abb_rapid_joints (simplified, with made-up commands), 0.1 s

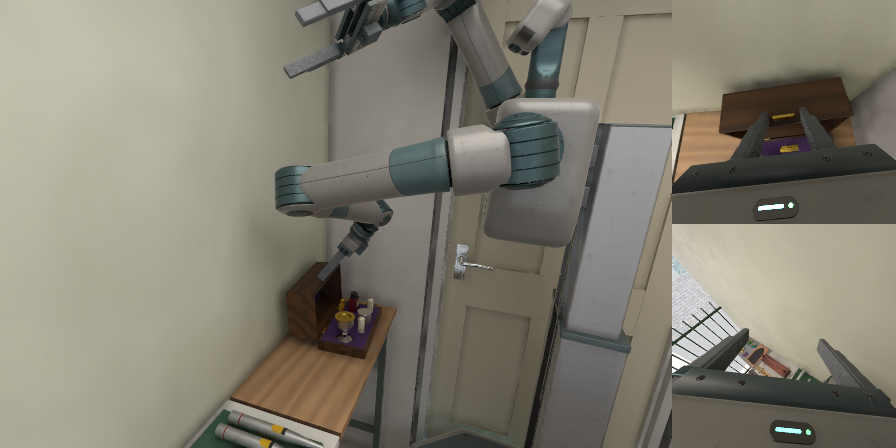R joints 151 -5 -103 101 76 -28 118, 450 353 776, 49 76 -42, 59 -65 -48, 128. L joints 78 10 -112 113 37 -91 -59, 568 -5 191, 58 8 -81, 15 -99 1, 58. Torso joints 795. Camera 83 956 661, 41 -87 -28, -90 -43 3
T_ROB_R: MoveAbsJ [150.9,-5.3,-102.7,100.8,76.2,-27.8,117.8], v10, fine, tool0;
T_ROB_R: g_MoveTo 128.0;
T_ROB_L: MoveAbsJ [77.9,10.3,-111.7,113.2,36.9,-91.4,-58.7], v10, fine, tool0;
T_ROB_L: g_MoveTo 58.1;
Set_torso [795.4];

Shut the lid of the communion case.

T_ROB_L: MoveAbsJ [77.9,10.3,-111.6,113.2,37.0,-91.4,-58.8], v10, fine, tool0;
T_ROB_L: g_MoveTo 18.1;
